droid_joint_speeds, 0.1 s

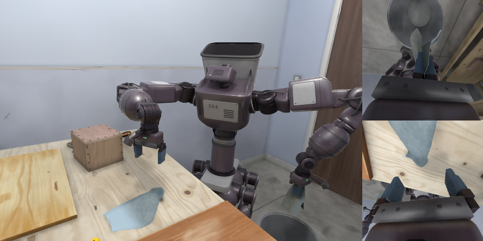R joints 105 56 -75 88 -87 88 -123, 733 -142 977, -1 0 -100, -3 -100 0, 94. L joints 81 105 -129 135 -148 32 -50, 296 440 721, -1 -3 -100, 81 -59 1, 2. Torso joints 146. Camera 1365 260 1349, -88 -38 -29, -41 91 3

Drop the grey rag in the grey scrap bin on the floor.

[0.00, 0.00, 0.00, -0.01, 0.00, 0.00, -0.01, 0.00, -0.29, -0.07, 0.02, -0.20, -0.53, -0.17, 0.40, 1.00, 0.000]
